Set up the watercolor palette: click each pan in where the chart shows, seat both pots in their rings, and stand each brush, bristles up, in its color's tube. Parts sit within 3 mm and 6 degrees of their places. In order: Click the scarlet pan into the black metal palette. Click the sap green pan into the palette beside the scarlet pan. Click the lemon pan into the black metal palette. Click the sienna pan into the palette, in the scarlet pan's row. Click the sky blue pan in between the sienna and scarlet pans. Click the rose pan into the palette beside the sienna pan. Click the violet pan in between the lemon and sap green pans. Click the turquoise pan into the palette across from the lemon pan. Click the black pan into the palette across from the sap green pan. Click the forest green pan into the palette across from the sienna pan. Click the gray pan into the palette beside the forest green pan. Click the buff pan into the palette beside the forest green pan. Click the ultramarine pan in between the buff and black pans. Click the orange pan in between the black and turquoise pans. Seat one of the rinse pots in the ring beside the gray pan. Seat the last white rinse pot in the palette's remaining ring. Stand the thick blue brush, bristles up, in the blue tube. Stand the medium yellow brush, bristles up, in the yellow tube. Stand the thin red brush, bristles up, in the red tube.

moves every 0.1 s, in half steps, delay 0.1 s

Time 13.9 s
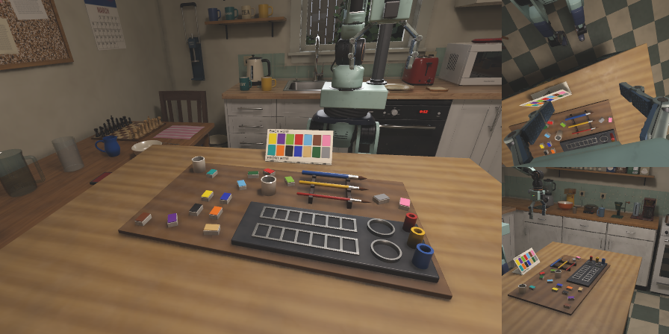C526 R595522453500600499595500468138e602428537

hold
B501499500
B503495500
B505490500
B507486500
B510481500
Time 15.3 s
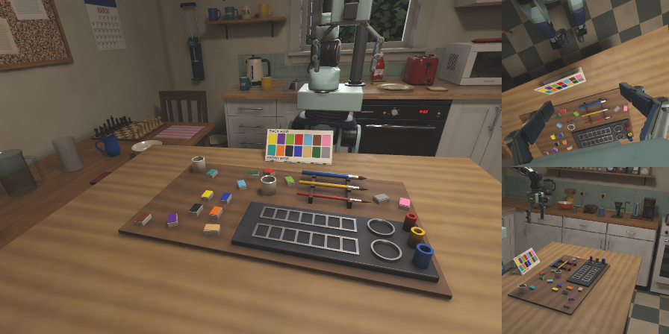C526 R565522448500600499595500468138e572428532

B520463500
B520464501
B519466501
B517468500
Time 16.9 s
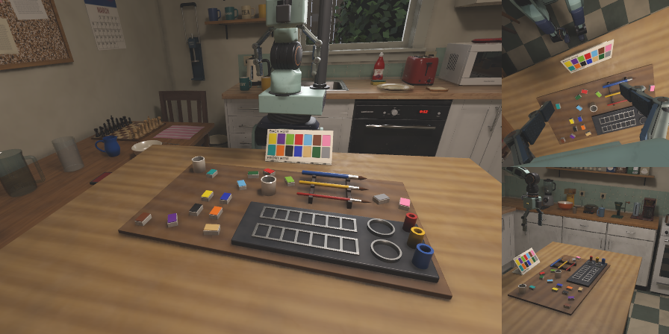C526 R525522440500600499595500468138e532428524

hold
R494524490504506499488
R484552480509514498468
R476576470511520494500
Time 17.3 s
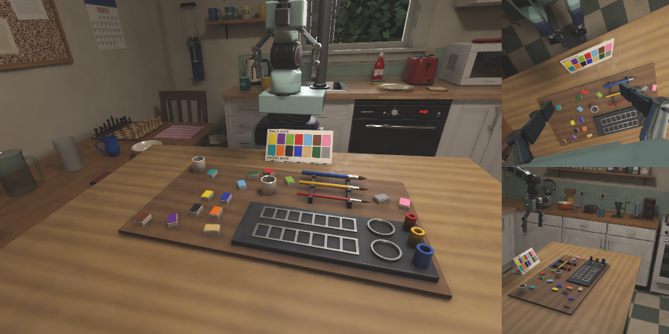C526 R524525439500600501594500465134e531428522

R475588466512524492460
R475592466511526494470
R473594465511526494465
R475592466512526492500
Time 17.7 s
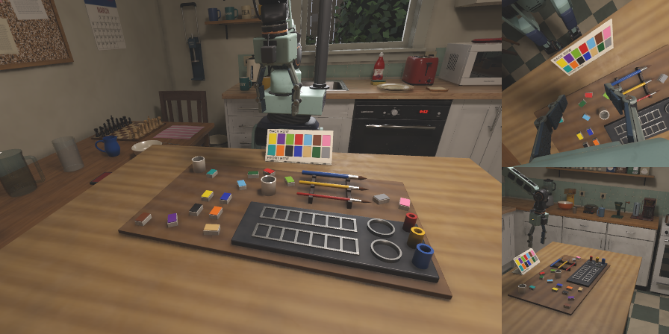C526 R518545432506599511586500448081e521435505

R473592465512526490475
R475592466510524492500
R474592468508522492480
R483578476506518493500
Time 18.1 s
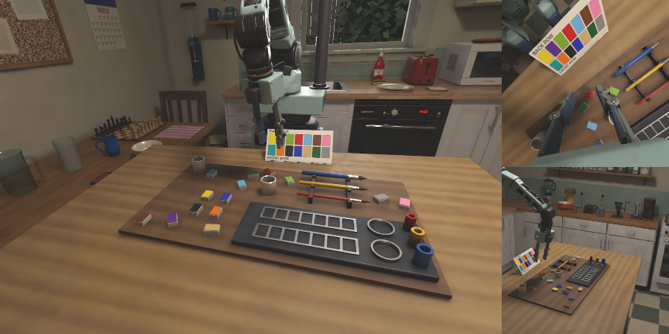C526 R512565424516597518575501433044e512448487

R487556485503512497500
R495530493
hold
hold
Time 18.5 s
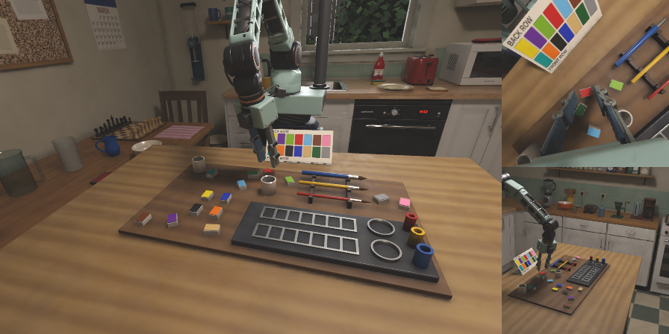C526 R510575421520596520569500428042e507458478

hold
R500518502
R500536502500502500500
R500538500
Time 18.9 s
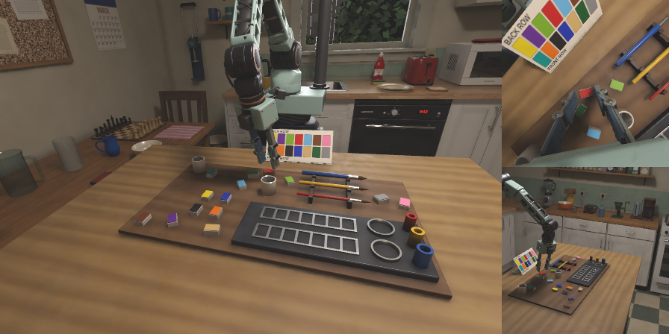C526 R510578421520596519569500428042e507458478

R500528500500500500500
R500516500
R500504500500500500460
R500500500500500500460
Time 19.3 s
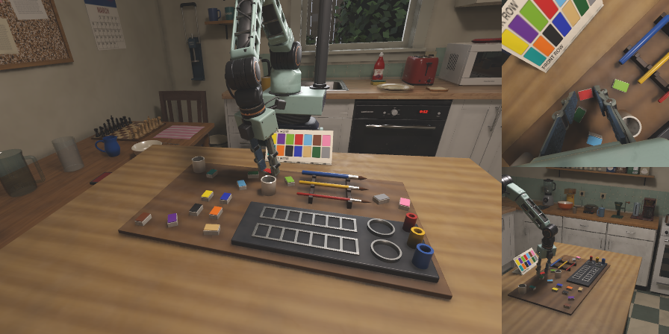C526 R510583421520596519569500428042e506462476

R500500500500500500460
R500500500500500500465
hold
hold
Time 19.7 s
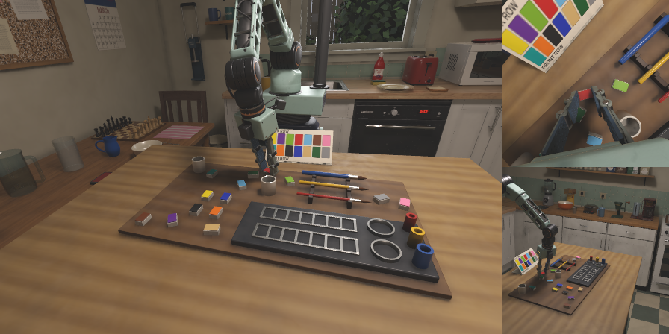C526 R510583421520596519569500428031e506462476

R500494498
R501466494500502500500
R504438482500510500500
R513434450500528500500
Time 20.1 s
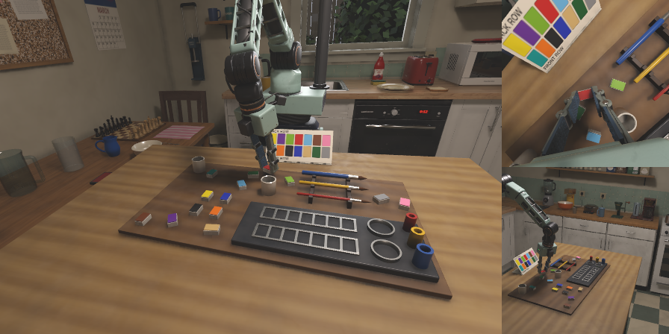C526 R510578420520596519568500427031e507460476

R525450413500544500500e511518480
R532476390500556500500
R532498384500560500500
R532508380498562500500
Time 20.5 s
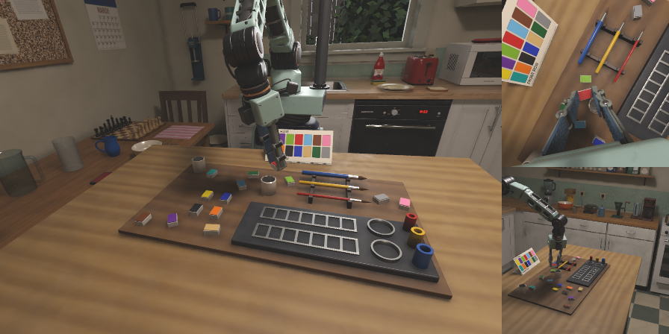C526 R516569401525596512539501408031e510463473

R533512378498564502500
R535512379498564502500
R533514384498560502500
R525522403498550502500
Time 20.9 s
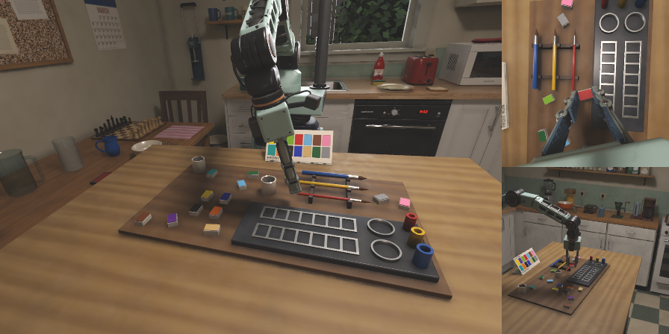C526 R523570376528596499494501400031e516479461

R518528428498538502500
R510518463496522499500
R503506486
hold
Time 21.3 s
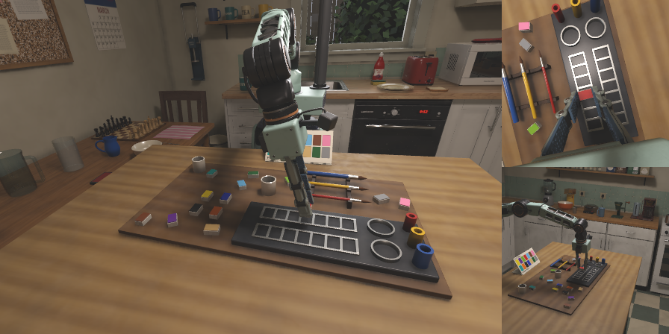C526 R527574363526596492471500404031e521494455

hold
hold
hold
R503512503
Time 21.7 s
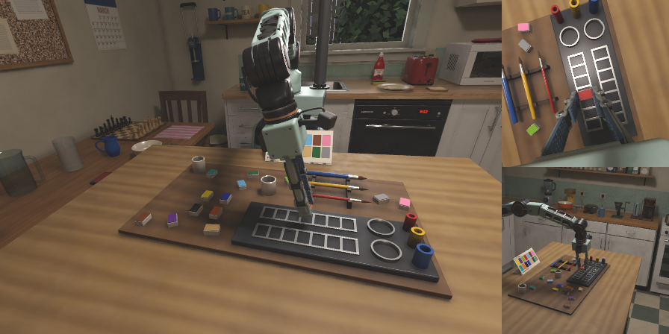C526 R527574363527596492471500404031e520493455

R507524504
R506524501
R502516500
R498514500
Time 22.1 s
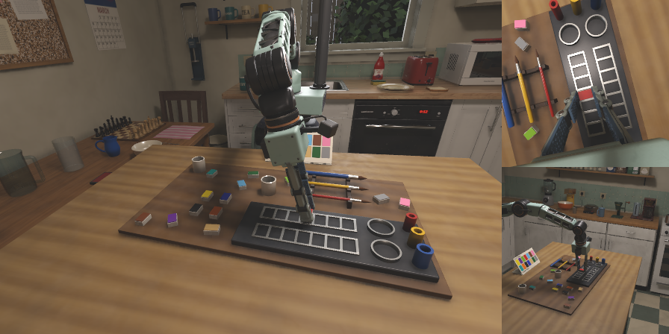C526 R527578363526596492471500404031e521494455

R500516500
R500534500
R500550500
R500552500
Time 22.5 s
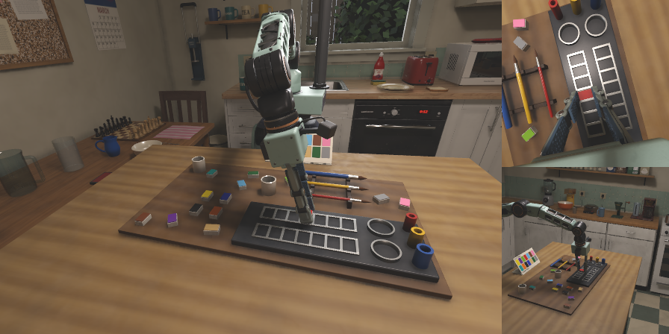C526 R527579364527596490471499404031e520495454

R500548500
R500528500
R500506500
R500502500
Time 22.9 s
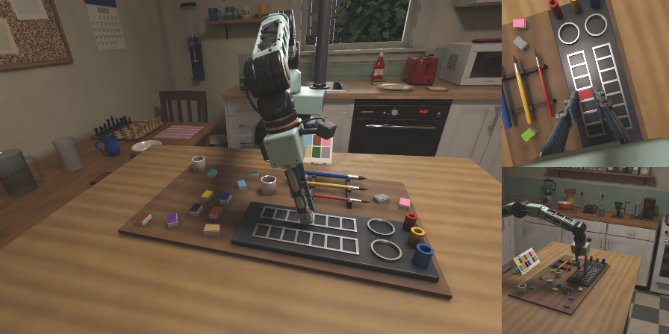C526 R527579363527596491471499404031e520495454

hold
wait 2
R500500500
R500496500
hold
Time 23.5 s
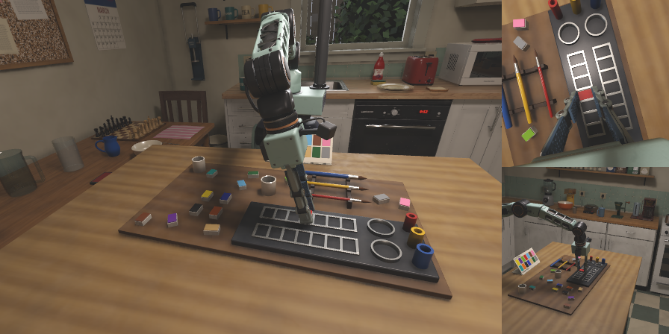C526 R527579363527596491471500404031e520494454

hold
R500496500502500502511
hold
hold
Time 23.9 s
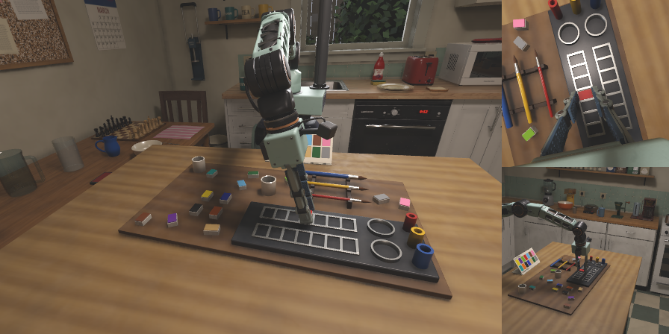C526 R527578363527596492471500404037e521494454

hold
R499484504
R500452508500498500500
R497440534500490500500
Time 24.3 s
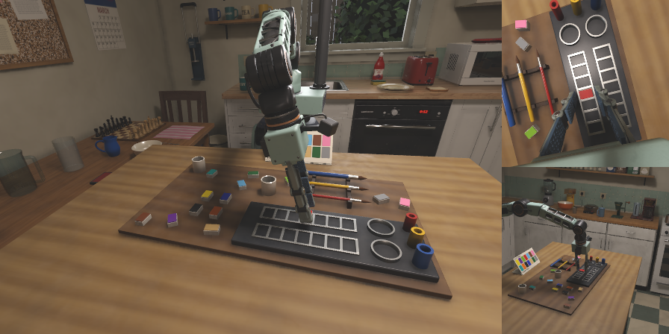C526 R527576364526596492471500404042e521493455

R494452572502478502500
R492478603501470504500
R492504613501466504500
R491522615503464505500
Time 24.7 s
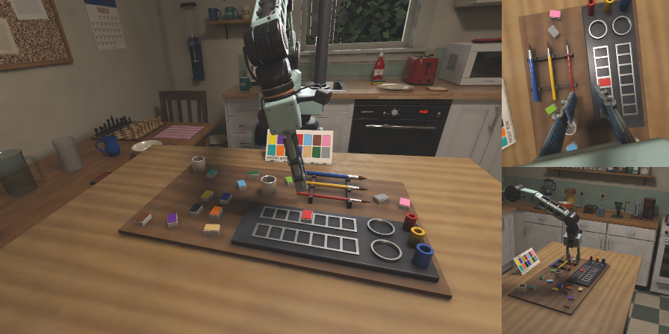C526 R526568380525597496488499401042e520473463

R493532617503464505500e485440548
R493534605503468505500e485454540
R495536581501476504500
R498528547502486502500
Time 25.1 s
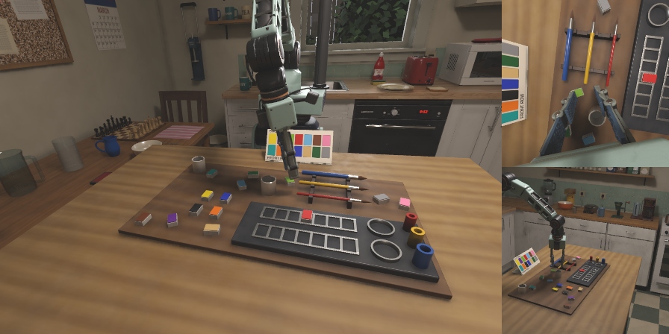C526 R524574403521598502512499401042e517459474

R500514520
hold
hold
hold
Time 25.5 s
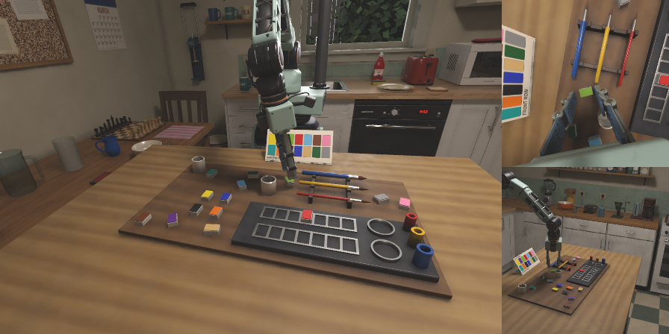C526 R524577408520598503516499401042e516457476

R500512500
R500522500500498500500
R500526500
R500524500
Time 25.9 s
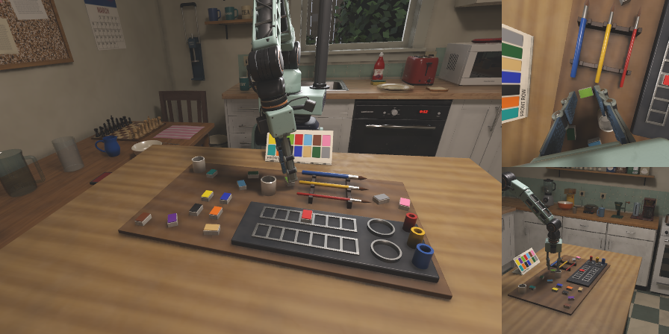C526 R524580408520598503517500401042e516458475

R500516500
hold
hold
R500500500500500500460
R500500500500500500460
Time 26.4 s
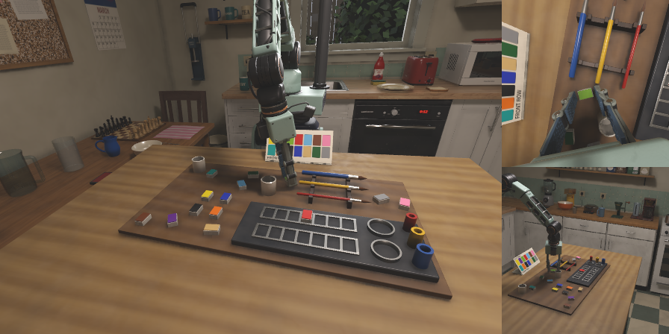C526 R524583407520598503517500401042e516460473

R500500500500500500460
hold
hold
hold
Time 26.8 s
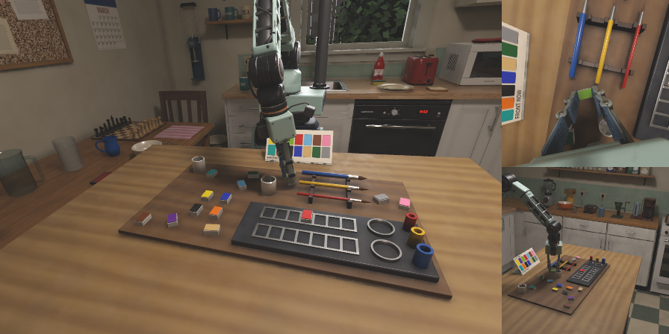C526 R524583407520598503517500401031e516460473

R500498498500502500500
R500482484500506500500
R498464463500512500500
R494460433502520500500
